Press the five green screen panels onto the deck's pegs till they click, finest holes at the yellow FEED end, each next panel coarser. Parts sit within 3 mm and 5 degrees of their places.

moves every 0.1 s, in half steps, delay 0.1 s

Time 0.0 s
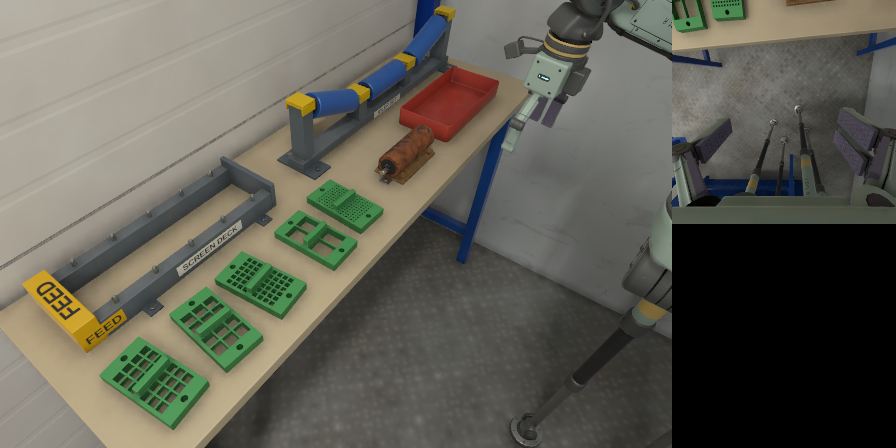C545 R581612416490600499567507574120e669590417

hold
B503498500
B511492500
B523483500
B534475501
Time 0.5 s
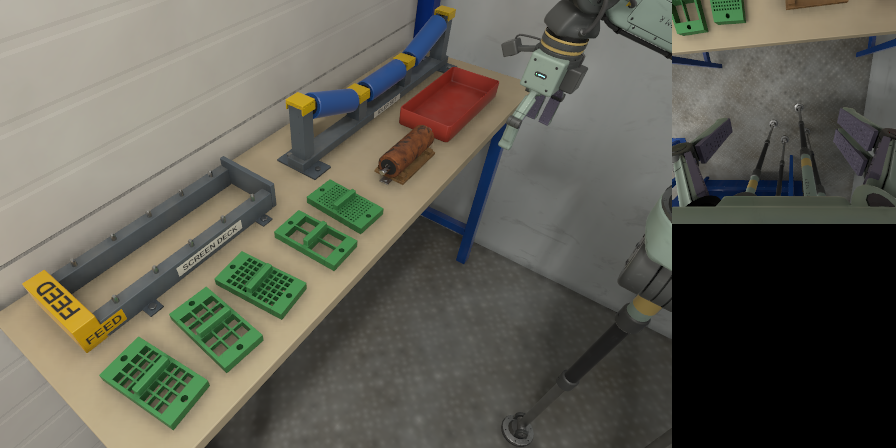C545 R579612419490600500567507574120e668590418

B542470501
B547466501
B550464500
B550463500
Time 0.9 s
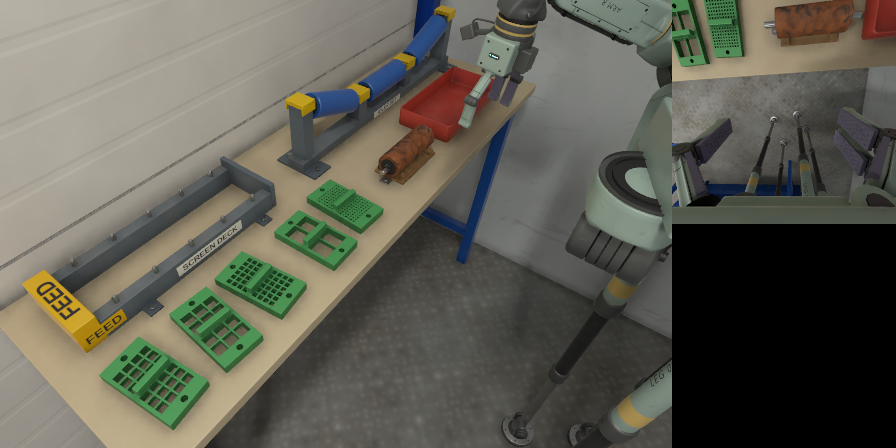C545 R565612436490600500566507574120e655590435

B548465500
B541470501
B532477501
B522484500
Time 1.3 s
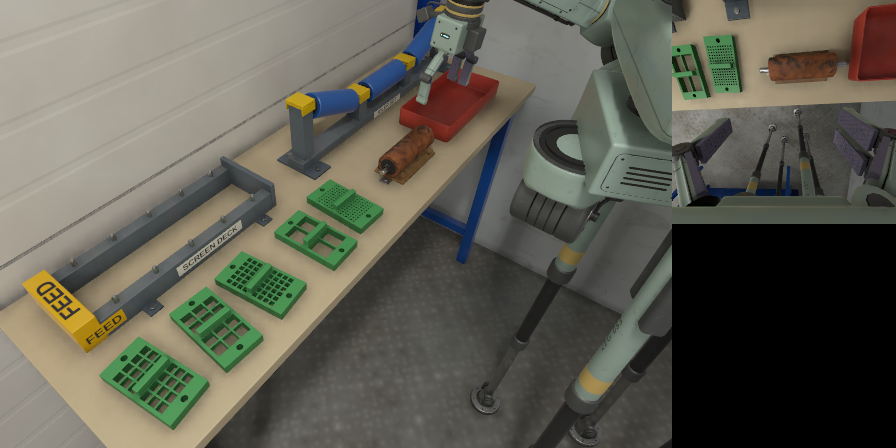C545 R550613455491600499566507575120e639590454

B511492500
hold
hold
hold
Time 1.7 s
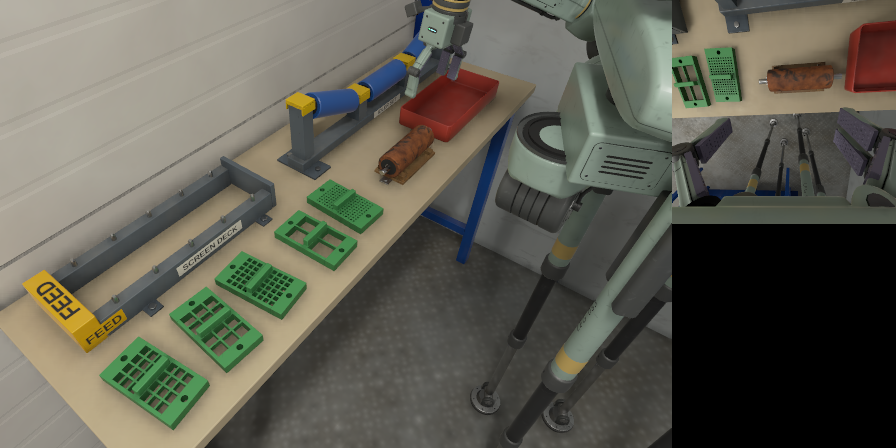C545 R547612459490600499566507575120e634590460

hold
hold
hold
R491510494501488506460e509504496
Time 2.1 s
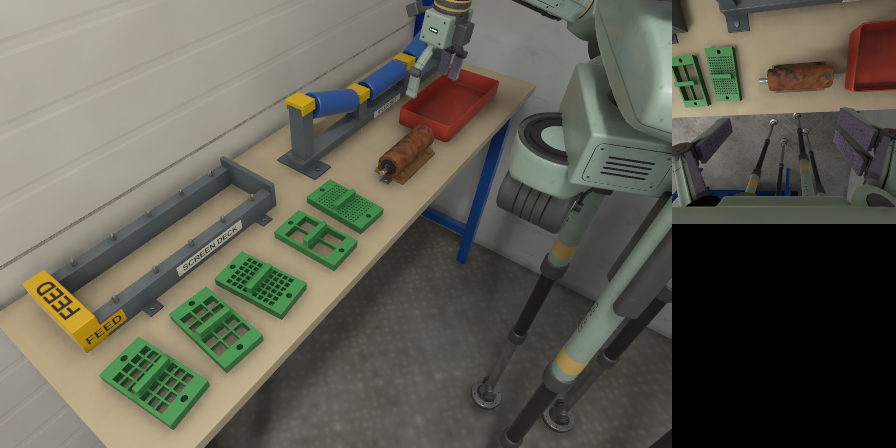C545 R547612459490600499566507575120e634590460

R480518490501474515460e513512495
R476522489500468518460e511530504
R474524488500468518460
R474524486500468518460
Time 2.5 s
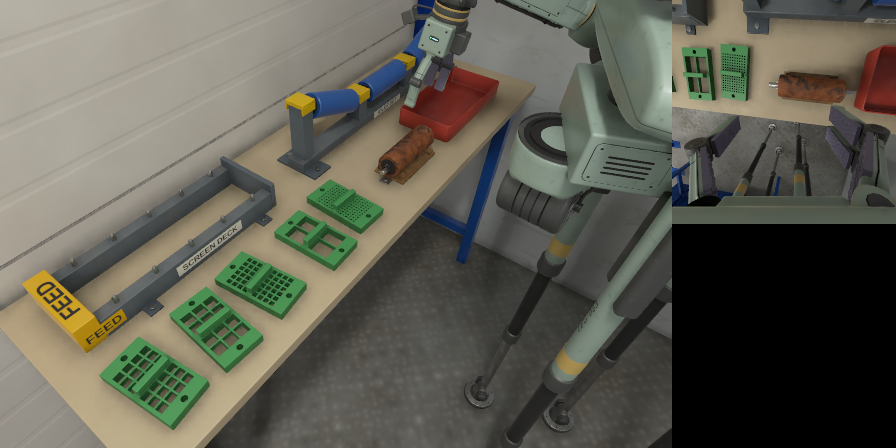C545 R542616457481598497551512585101e636593460

R474524486500468518460
R474524486500466520460
R474524486500466518460
R474522486500466518463
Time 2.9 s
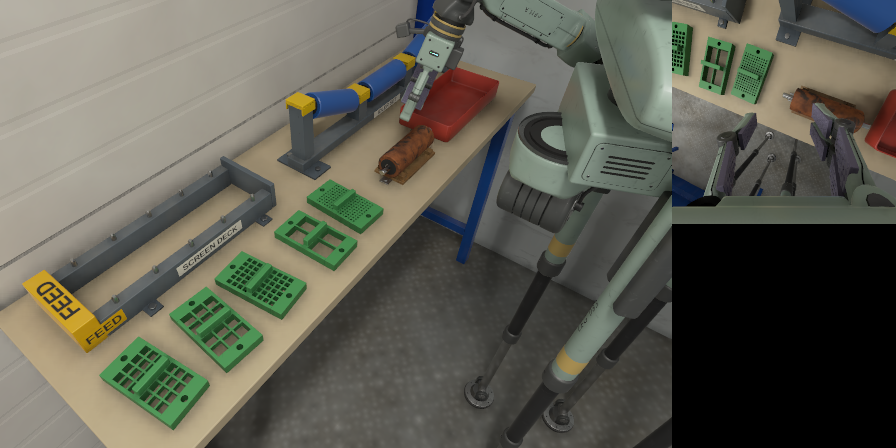C545 R537621454468594491526518595064e635606464

R474522486500468518500
R474524486500468518500
R475524484500466518500
R474524486500466518500
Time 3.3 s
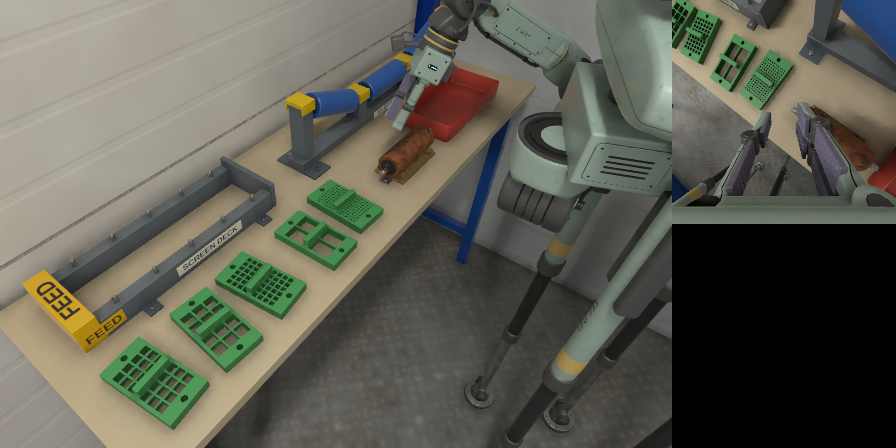C545 R532626452460590484504519598033e633619468

R474524486500468518500
R474524486500466518500
R476524487500468518500
R476524487500468518500
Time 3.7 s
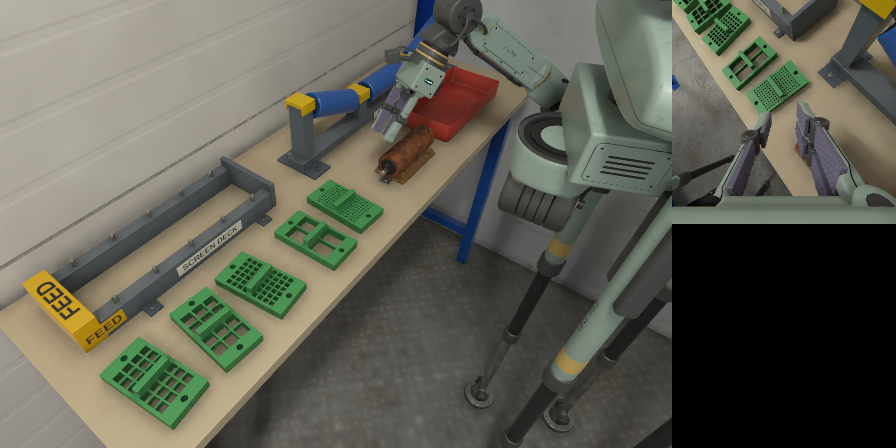C545 R526631448453584472473517595032e628632470

R477524485500466518500
R476524487500466518500
R476524487500468518500
R476524487500468518500
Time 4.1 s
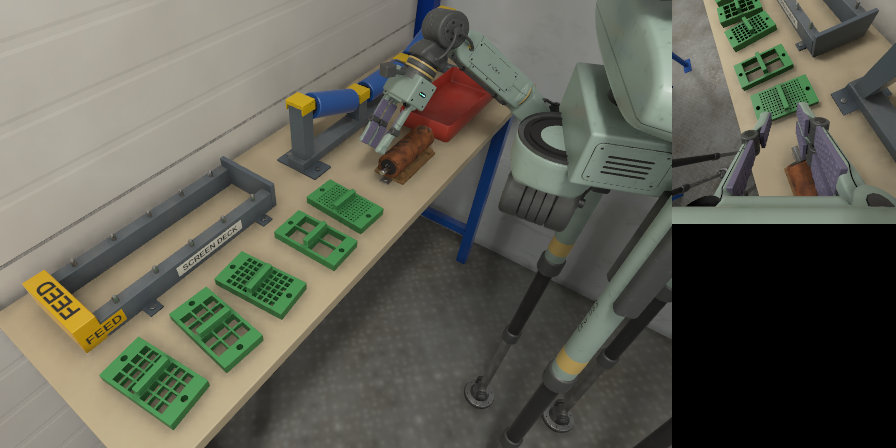C545 R521637445451577459448512585032e622645470

R476524487500468518500
R478526487500468518500
R478526487501470516500
R480526488499478512500
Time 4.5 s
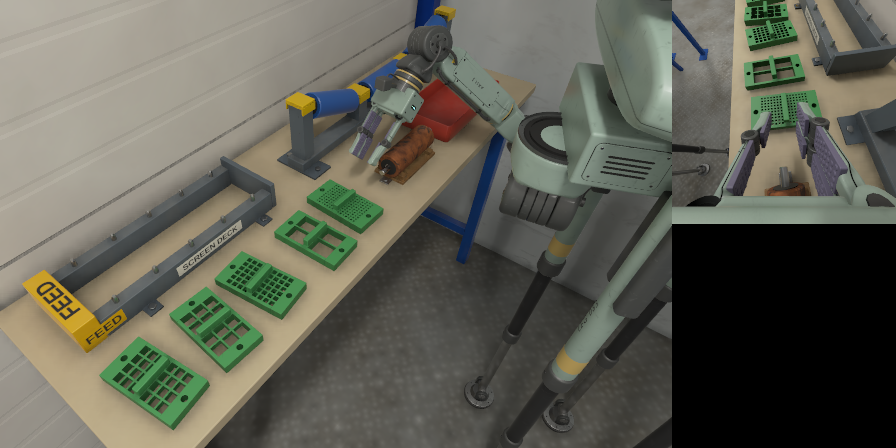C545 R516642442452570448429503570032e615656469

R484524490501490506500
R489518494500496502500
R495510497
R496506499
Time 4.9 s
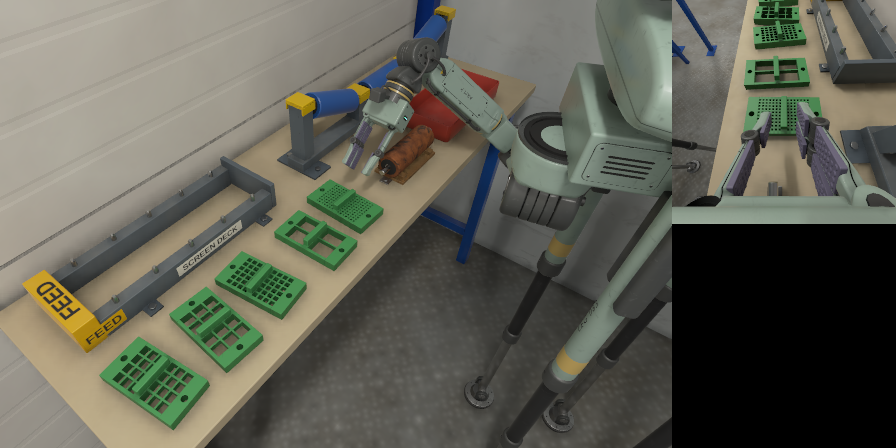C545 R513646441453568443423500564032e612662468

R498504500
R500502500
hold
hold
Re513482505
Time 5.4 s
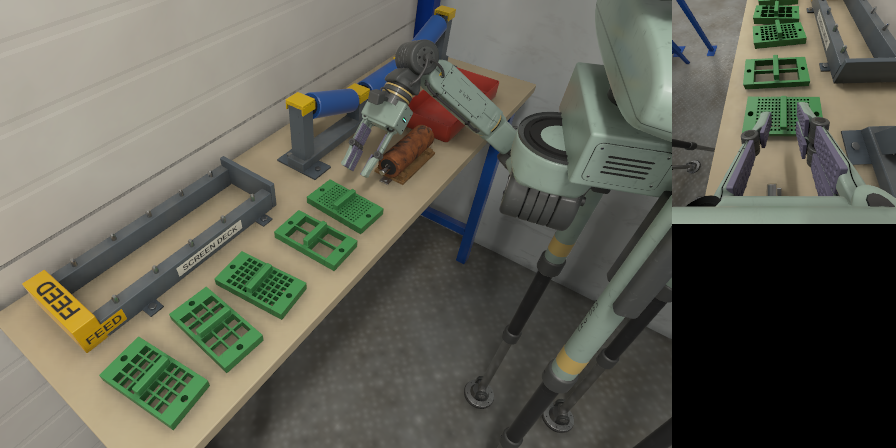C545 R512647441453568443423500564032e611662468

Re533456509
Re543436511
Re543432509
Re542430507
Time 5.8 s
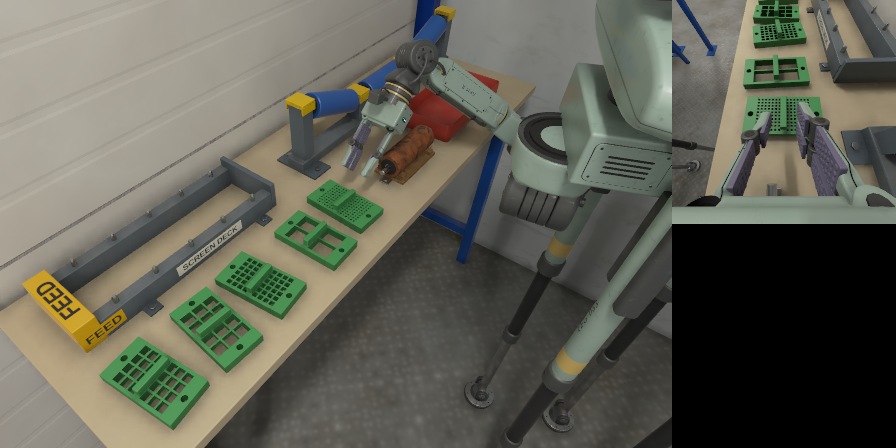C545 R512647441453568444423500564032e617654469

Re538426504
Re535426501
Re527434499
hold
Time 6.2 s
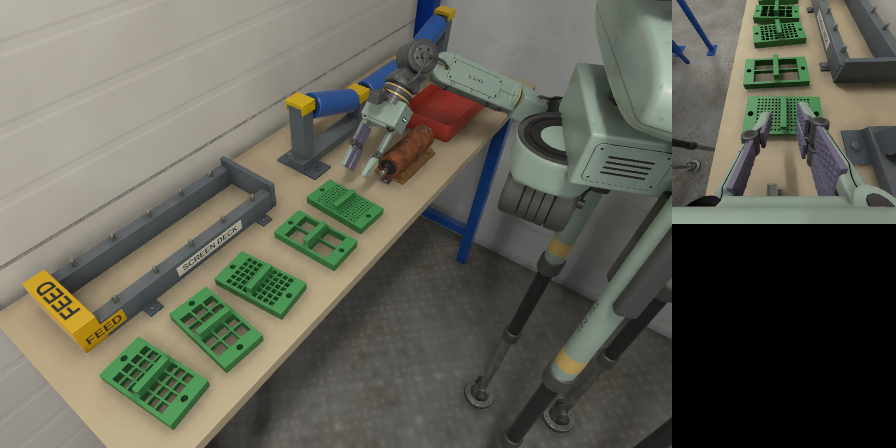C545 R512647441453568444423500564032e625639470

Re506484499
hold
hold
hold
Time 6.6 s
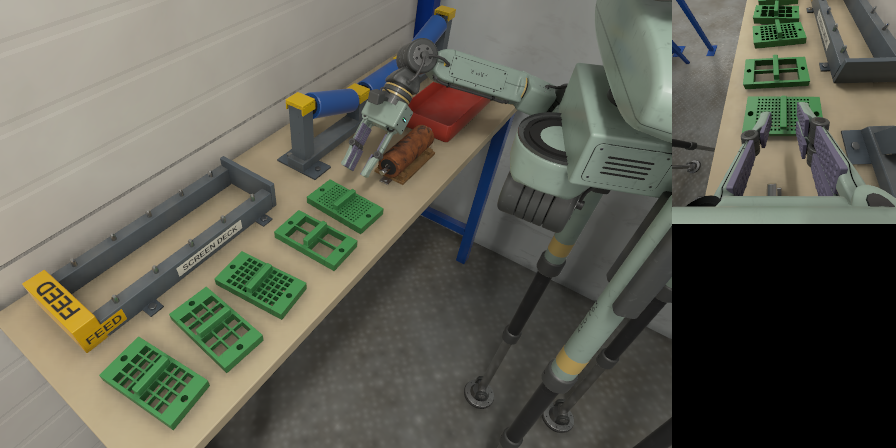C545 R512647441453568444423500564032e627633470

R488508487
R477518473
R466534458
R465542454
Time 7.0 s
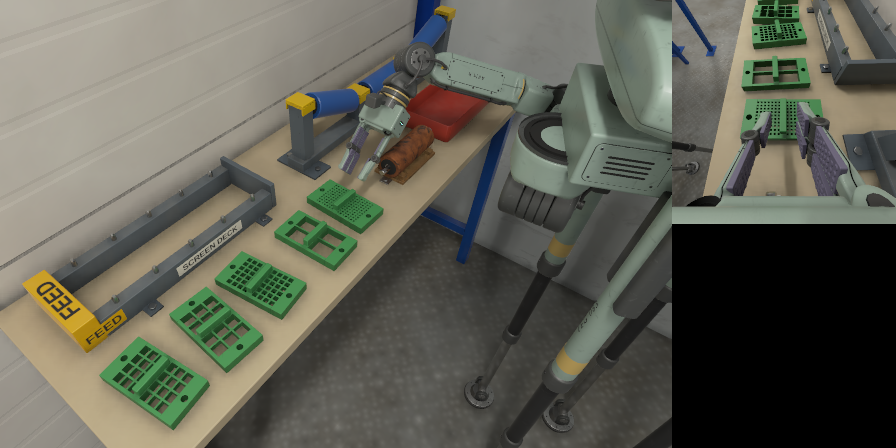C545 R510649438453568443423500564032e625634471

R474542466
R489532485502500500468
R496520497
R500508500
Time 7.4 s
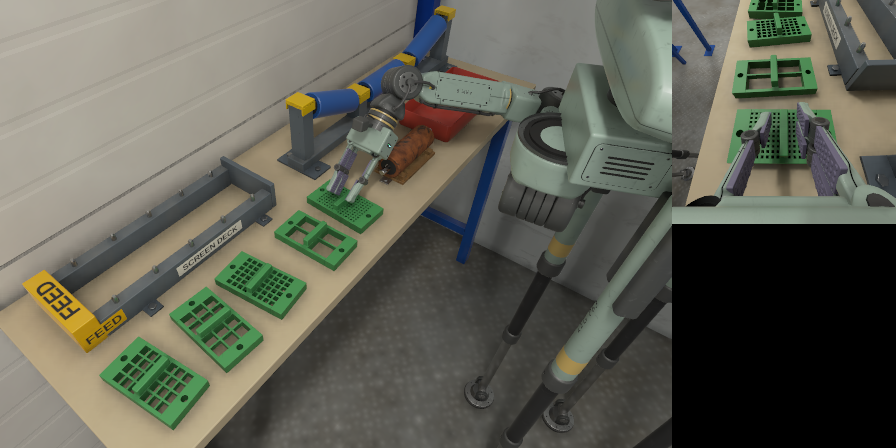C545 R505657431453568444423500564032e621637473

R500502500
hold
hold
hold
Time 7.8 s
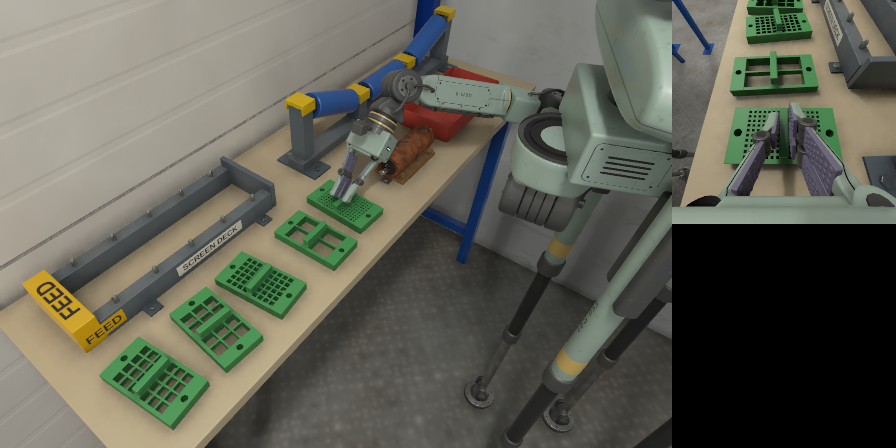C545 R505658431453568444423500564012e621637473

hold
R498480500
R495456497
R482432490
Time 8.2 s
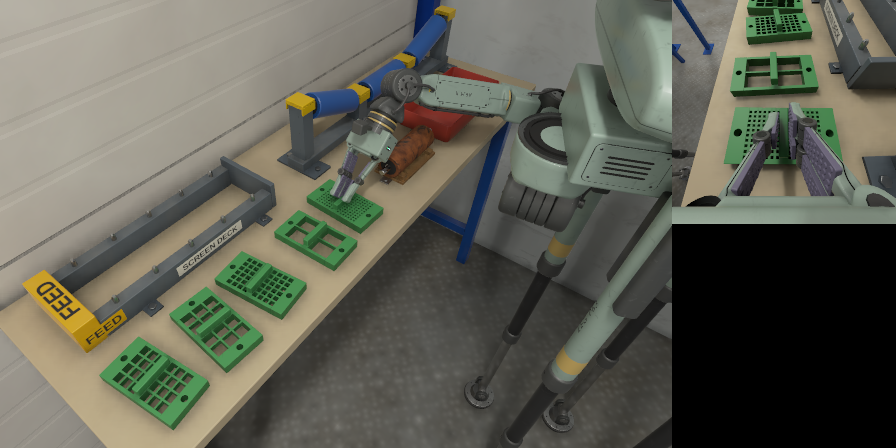C545 R504657431453568444423500564011e621636473

R465418480
R441424469
R425440458
R412462453
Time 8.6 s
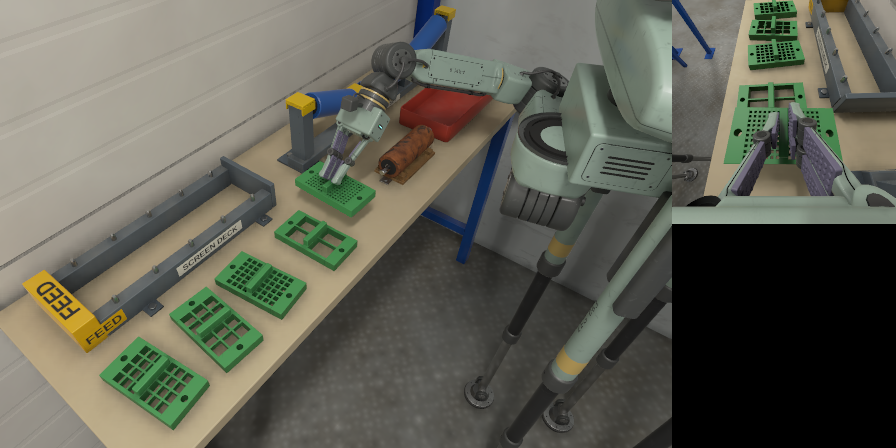C545 R497642427454569444423500564011e611626478

R408478450498500502500
R406490450
R405498447500500502500
R406502450
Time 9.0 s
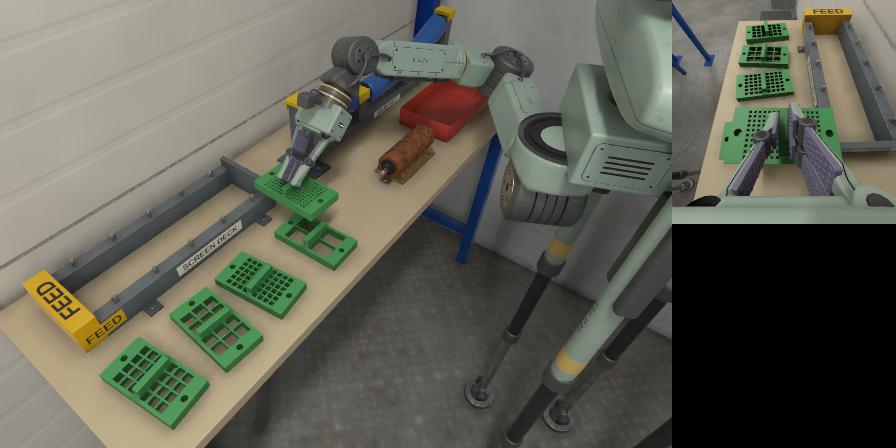C545 R478636416454568443422501563011e588617482

R404500449500500502500e398474489
R404502449e396474480
R404502449500500502500e399480475
R406502452
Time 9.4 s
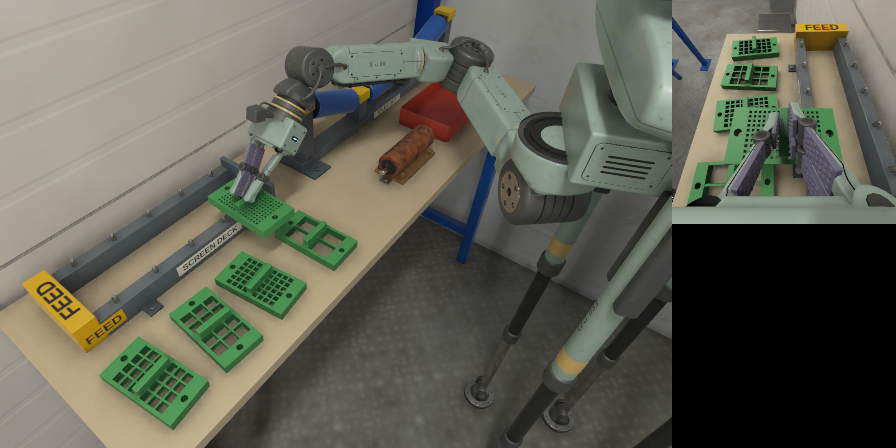C545 R458636405455568443422501563011e565611479

R406502452502498500500
R406502452
R402502449
R402504449
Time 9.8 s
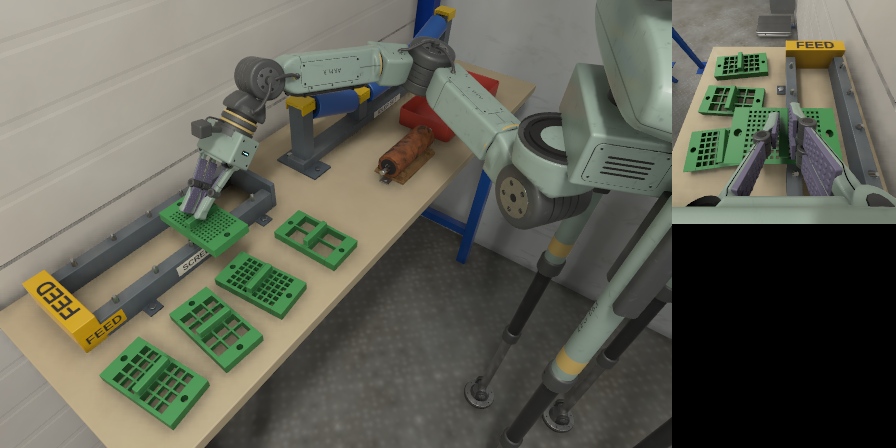C545 R438636394456569442421501561011e544609471

R404502451500500502500
R404502451
R404506451
R409508454
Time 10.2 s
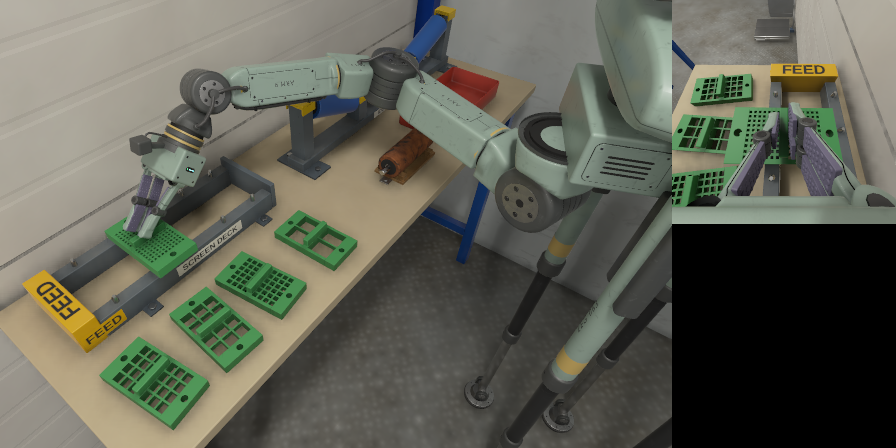C545 R417636383456568442420501561011e524609458

R415510458
R435510468
R455512480
R473510490
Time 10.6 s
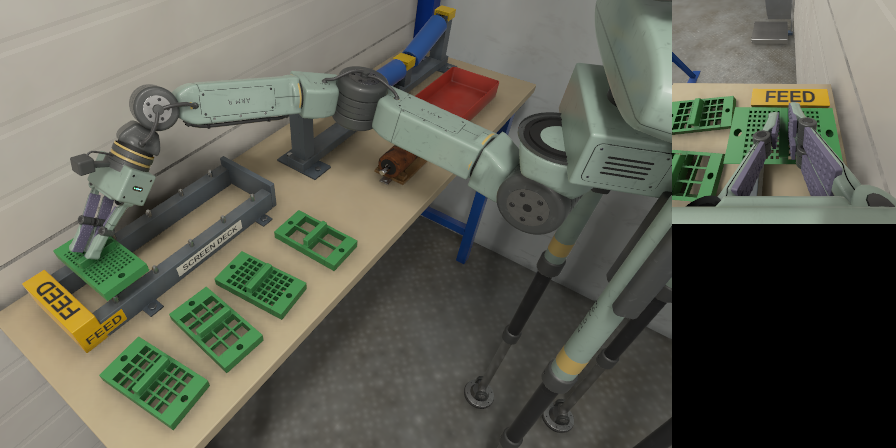C545 R400638373456568442420501561011e510611442

R484510497
R492506500
R498504500
R500502500
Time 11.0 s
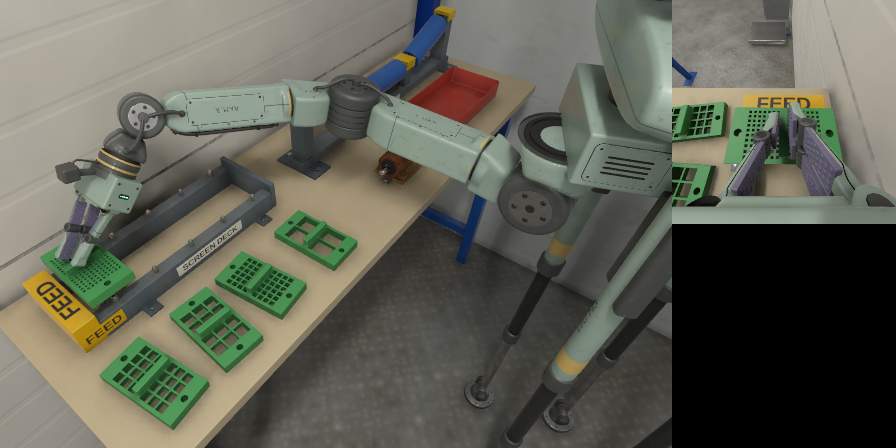C545 R396640372455568442421500561011e507612438

hold
hold
hold
R500510500
R500522500502500502500
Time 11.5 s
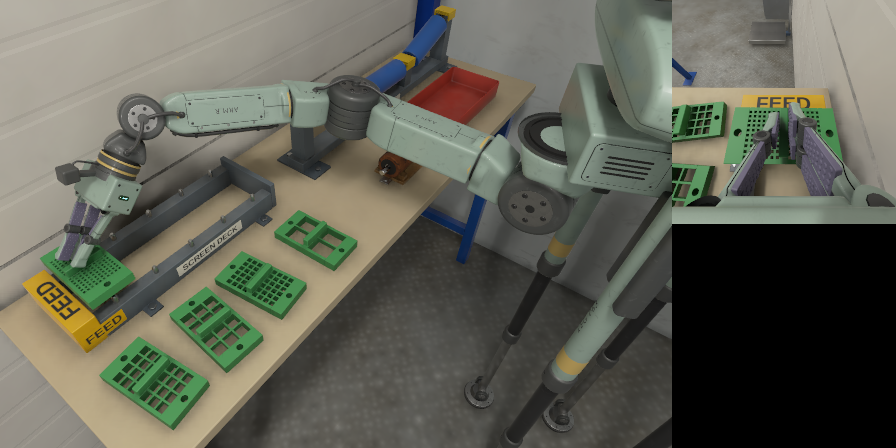C545 R396640372455568442421500561011e507612438

R500526498
R500522500
R500520500
R500516500
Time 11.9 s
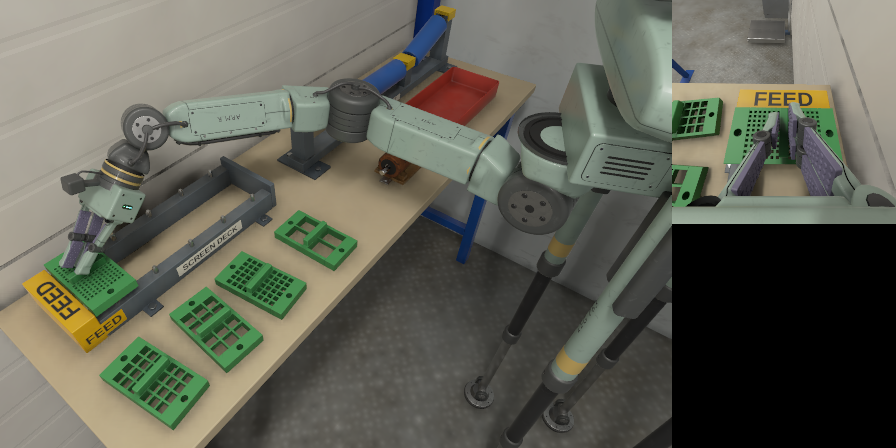C545 R395644372455568443421499561011e507614439

R500508500
R500504500
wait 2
R500516500
R500528500
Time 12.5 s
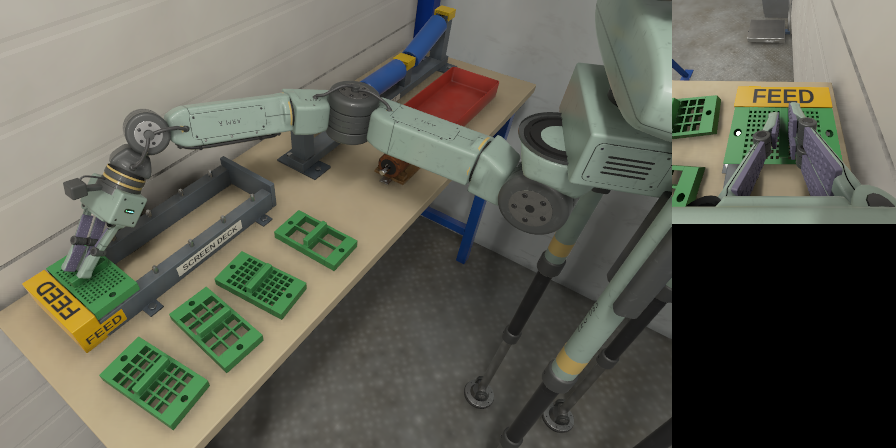C545 R395647372455568443421499561011e507615439

R500540500
R500548500
R500550500
R500546502504498493500
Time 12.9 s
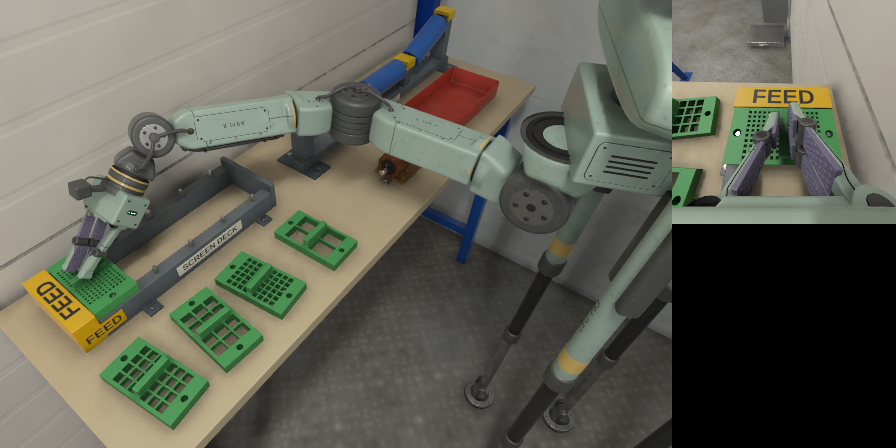C545 R396647372453566441421498561011e508617440

R498530500
R498512500
R500502500
R500494500
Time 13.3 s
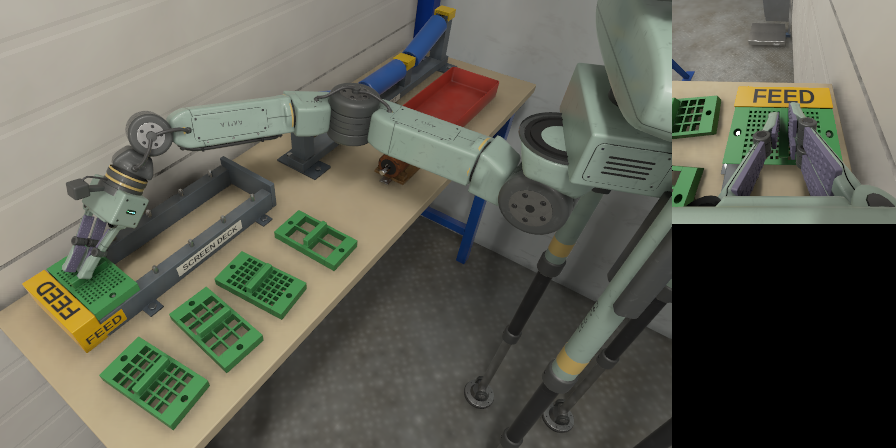C545 R396647372454567441420499561011e508617439

hold
hold
R500496500500500500521
R500498500
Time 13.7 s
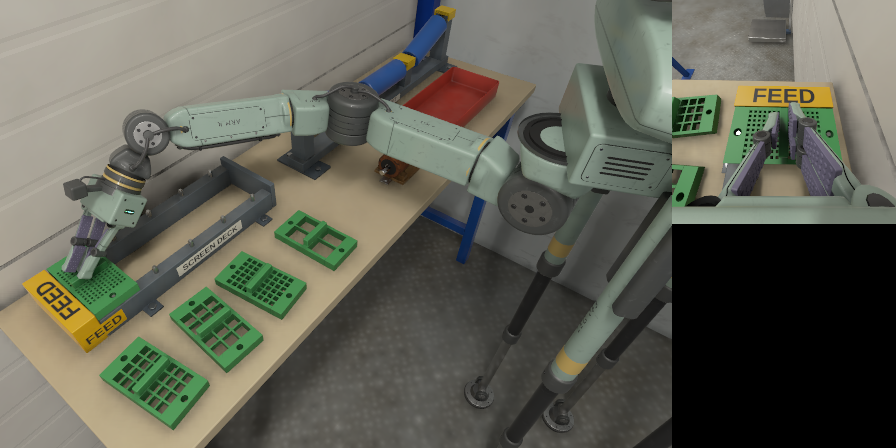C545 R395647371455568442420499561011e507616438

hold
R500504500
hold
hold
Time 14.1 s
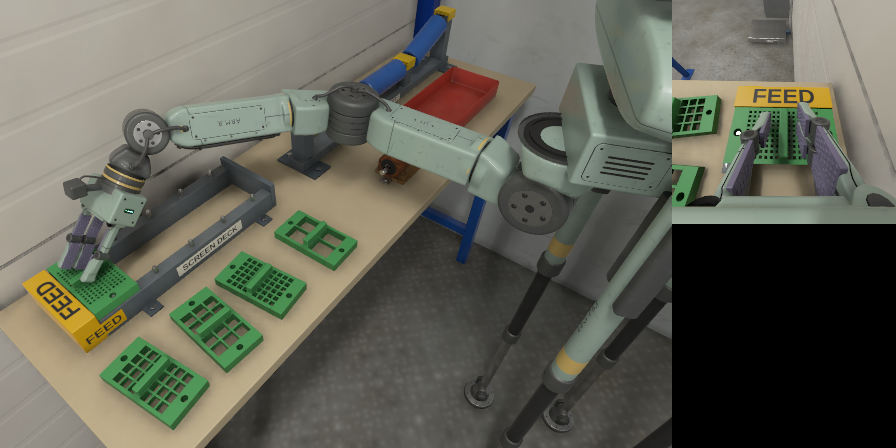C545 R395647372455568442420499561032e507615438

hold
hold
R500480500
R504458501
R522448505
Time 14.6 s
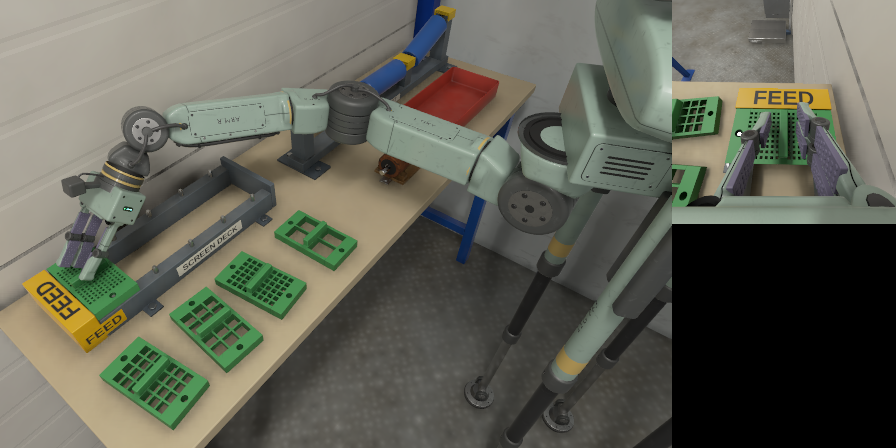C545 R395646372455568442420499561032e507615438

R543452511500498500500
R572472519
R593494524498496500500
R605510524498494500500
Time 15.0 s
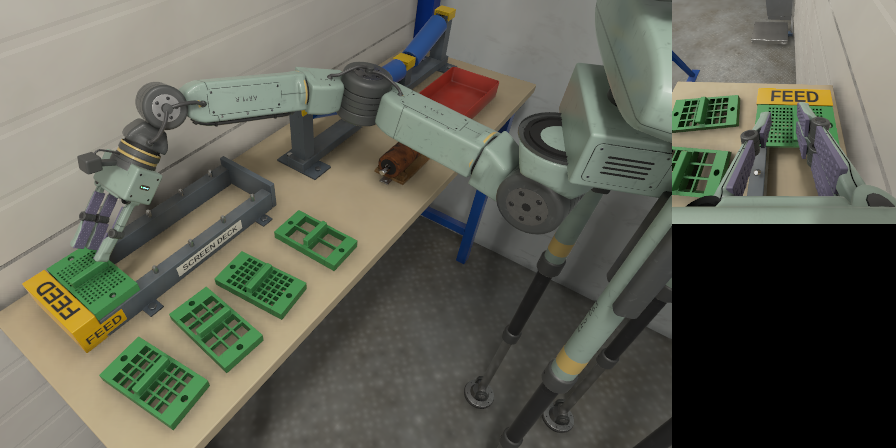C545 R407636374455568442420499560032e513609446

R607514525498492500500
R607514525
R607514525498494498500
R603514524500492498500
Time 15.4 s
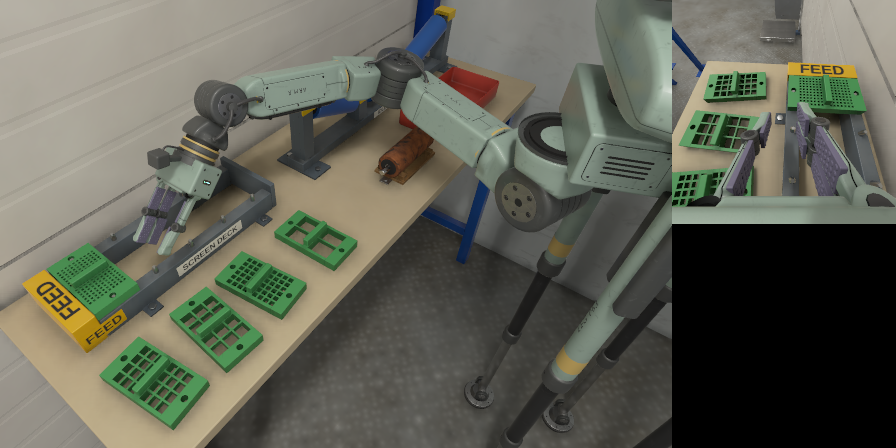C545 R429639380457567440418499557032e530610463

R605516524500492498500
R607516525498492498500e588510547
R605516524
R603516524498494500500
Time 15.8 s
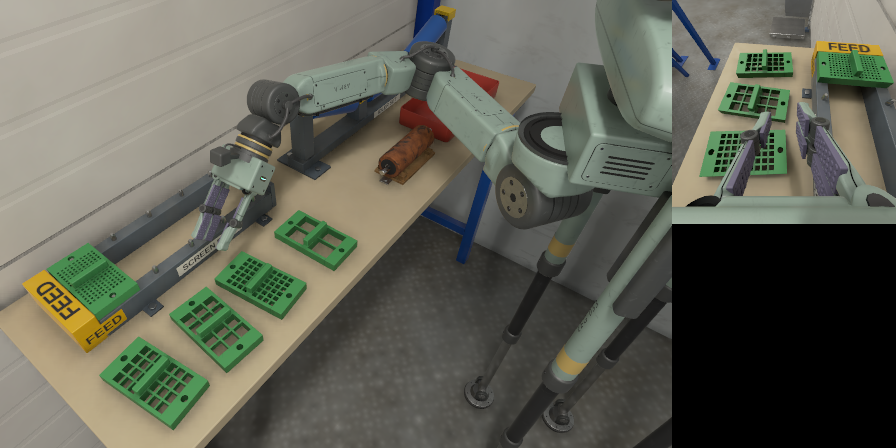C545 R452642385460567438416499554032e547612473

R595516522498494500500
R576518518
R553520511
R527518506500498498500
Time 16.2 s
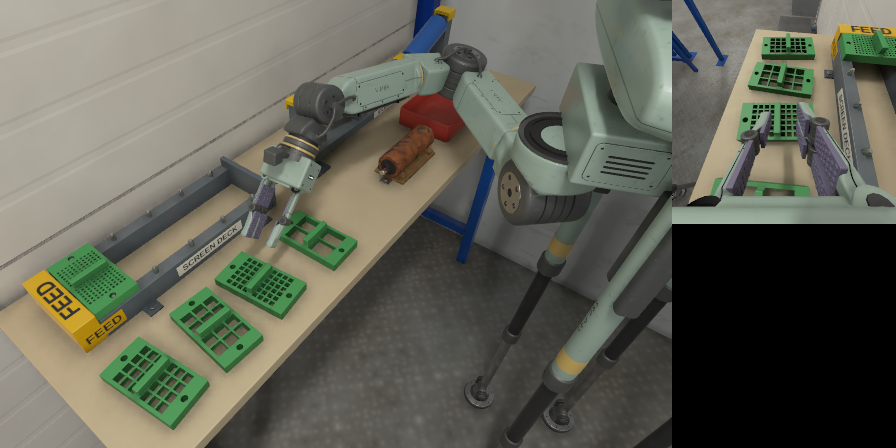C545 R470645389461567436414499552032e566616480

R512514502
hold
hold
hold
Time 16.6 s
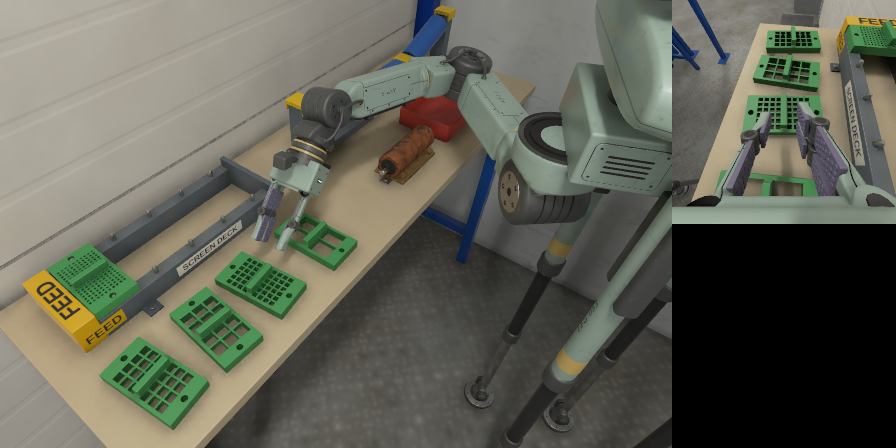C545 R472648389462567436414500551032e569617481

R491508486
R480518467
R471532453
R470540449
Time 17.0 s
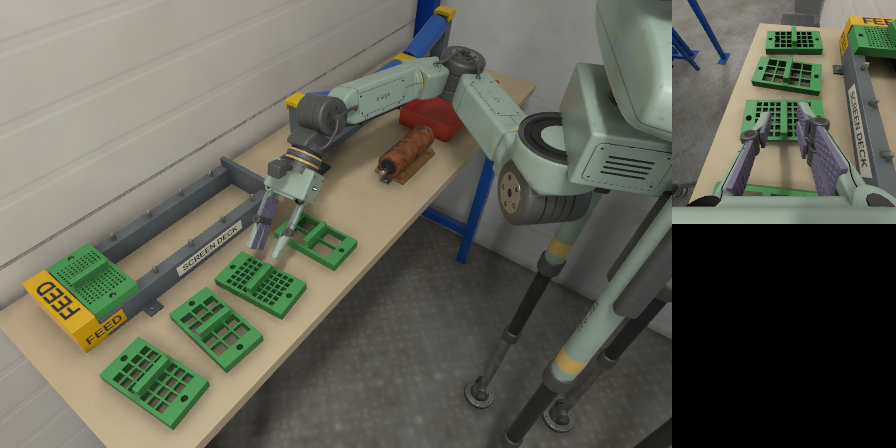C545 R470650385462567436414500551032e565617480

R477540463
R490532481500500500468
R497520495
R500510500
